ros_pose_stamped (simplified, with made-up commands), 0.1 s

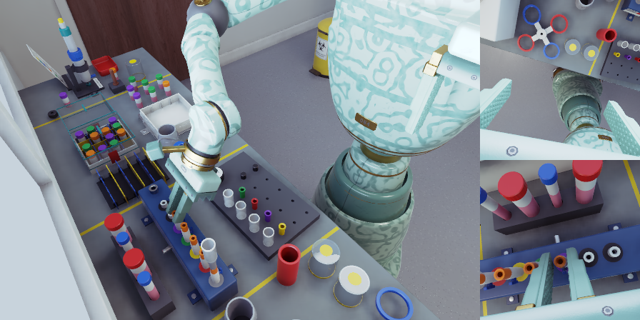R 643 -87 115, 54 -3 -84, -8 -100 -1, 17. L 444 258 410, 0 0 -100, 0 -100 0, 110. Base. Camera 768 296 657, -41 -55 -73, -77 64 -4
right_pose: {position: {x: 0.6433, y: -0.0873, z: 0.1148}, orientation: {x: 0.958, y: -0.040, z: 0.284, w: 0.006}}
right_gripper: {position: 0.0174}
left_pose: {position: {x: 0.4443, y: 0.2577, z: 0.4102}, orientation: {x: 1.000, y: 0.000, z: 0.000, w: 0.000}}
left_gripper: {position: 0.1100}
base: {forward: 0.0000, left: 0.0000, turn_left: 0.000}

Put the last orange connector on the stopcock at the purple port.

right_pose: {position: {x: 0.6433, y: -0.0875, z: 0.1135}, orientation: {x: 0.958, y: -0.040, z: 0.283, w: 0.006}}
right_gripper: {position: 0.0223}
left_pose: {position: {x: 0.4447, y: 0.2576, z: 0.4102}, orientation: {x: 1.000, y: 0.000, z: 0.000, w: 0.000}}
base: {forward: 0.0000, left: 0.0001, turn_left: 0.000}
